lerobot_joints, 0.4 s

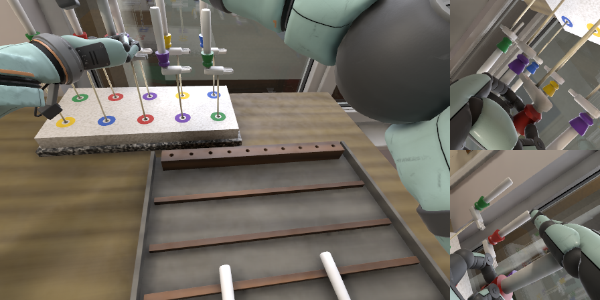R joints 138 23 -88 47 99 -53 41, 745 128 246, 39 9 -91, 74 55 38, 25, tips 46 87 63, 22 121 81, 3 129 86. L joints 91 66 -51 104 33 -32 -18, 736 121 223, 100 6 0, -6 100 0, 9, tips 14 -24 90, 15 -53 91, 6 -38 53. Torso joints 72. Base. Head -9 23. Camera 291 -12 374, 69 -14 -71, -14 -99 6
{"right_j1.pos": 138.0, "right_j2.pos": 23.1, "right_j3.pos": -87.8, "right_j4.pos": 47.1, "right_j5.pos": 98.7, "right_j6.pos": -53.1, "right_j7.pos": 41.4, "right_grip.pos": 31, "right_thumb_x.pos": 46.4, "right_thumb_y.pos": 87.2, "right_thumb_z.pos": 62.5, "right_index_x.pos": 22.1, "right_index_y.pos": 121.0, "right_index_z.pos": 81.2, "right_middle_x.pos": 3.2, "right_middle_y.pos": 128.5, "right_middle_z.pos": 86.1, "left_j1.pos": 91.4, "left_j2.pos": 66.1, "left_j3.pos": -51.3, "left_j4.pos": 104.5, "left_j5.pos": 32.6, "left_j6.pos": -31.6, "left_j7.pos": -18.1, "left_grip.pos": 11, "left_thumb_x.pos": 14.4, "left_thumb_y.pos": -23.8, "left_thumb_z.pos": 90.0, "left_index_x.pos": 14.7, "left_index_y.pos": -53.2, "left_index_z.pos": 91.4, "left_middle_x.pos": 5.6, "left_middle_y.pos": -37.7, "left_middle_z.pos": 52.7, "t1.pos": 71.8, "forward.pos": 0.0, "left.pos": 0.0, "turn_left.pos": 0.0, "pan.pos": -8.6, "tilt.pos": 22.8}

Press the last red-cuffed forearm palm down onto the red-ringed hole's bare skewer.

{"right_j1.pos": 136.4, "right_j2.pos": 23.5, "right_j3.pos": -89.1, "right_j4.pos": 49.8, "right_j5.pos": 95.6, "right_j6.pos": -51.0, "right_j7.pos": 44.1, "right_grip.pos": 31, "right_thumb_x.pos": 46.9, "right_thumb_y.pos": 87.0, "right_thumb_z.pos": 62.7, "right_index_x.pos": 22.0, "right_index_y.pos": 120.7, "right_index_z.pos": 81.8, "right_middle_x.pos": 3.2, "right_middle_y.pos": 128.1, "right_middle_z.pos": 86.7, "left_j1.pos": 88.7, "left_j2.pos": 65.0, "left_j3.pos": -50.2, "left_j4.pos": 104.6, "left_j5.pos": 29.8, "left_j6.pos": -31.2, "left_j7.pos": -17.6, "left_grip.pos": 0, "left_thumb_x.pos": 13.5, "left_thumb_y.pos": -28.1, "left_thumb_z.pos": 86.6, "left_index_x.pos": 16.8, "left_index_y.pos": -44.5, "left_index_z.pos": 88.1, "left_middle_x.pos": 5.6, "left_middle_y.pos": -37.7, "left_middle_z.pos": 52.6, "t1.pos": 71.8, "forward.pos": -0.1, "left.pos": 0.0, "turn_left.pos": 0.0, "pan.pos": -8.6, "tilt.pos": 22.8}
